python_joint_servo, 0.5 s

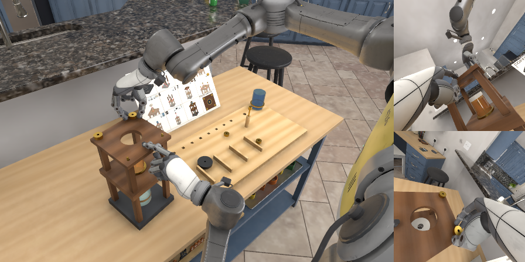R joints 84 39 -88 96 58 -50 56, 716 9 321, 0 -2 -100, 84 55 -1, 25, tips 15 31 135, 26 71 136, 7 72 135, -11 43 71. L joints 18 30 -65 105 -71 -73 98, 569 90 251, 87 6 -49, -49 -4 -87, 0, tips 27 -85 102, 31 -118 131, 5 -44 70, -11 -40 63. Torso joints 864. Base. Camera 186 463 836, 42 -64 -65, -83 -56 2
right.servo_j([1.465, 0.674, -1.532, 1.680, 1.008, -0.869, 0.972])
right.gripper.move(0.025)
right.move_thumb(0.015, 0.031, 0.135)
right.move_index(0.026, 0.071, 0.136)
right.move_middle(0.007, 0.072, 0.135)
right.move_ring(-0.011, 0.043, 0.071)
left.servo_j([0.316, 0.519, -1.129, 1.841, -1.243, -1.276, 1.707])
left.gripper.move(0.000)
left.move_thumb(0.027, -0.085, 0.102)
left.move_index(0.031, -0.118, 0.131)
left.move_middle(0.005, -0.044, 0.070)
left.move_ring(-0.011, -0.040, 0.063)
torso.move(0.864)
base.move(0.000, 0.000, 0.000)

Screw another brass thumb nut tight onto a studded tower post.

right.servo_j([1.515, 0.692, -1.594, 1.652, 1.147, -0.723, 0.779])
right.gripper.move(0.000)
right.move_thumb(0.018, 0.057, 0.125)
right.move_index(0.024, 0.056, 0.131)
right.move_middle(0.006, 0.058, 0.130)
right.move_ring(-0.011, 0.043, 0.068)
left.servo_j([0.317, 0.520, -1.132, 1.842, -1.226, -1.277, 1.694])
left.move_thumb(0.028, -0.085, 0.102)
left.move_index(0.029, -0.099, 0.136)
left.move_middle(0.006, -0.043, 0.069)
left.move_ring(-0.011, -0.040, 0.064)
torso.move(0.862)
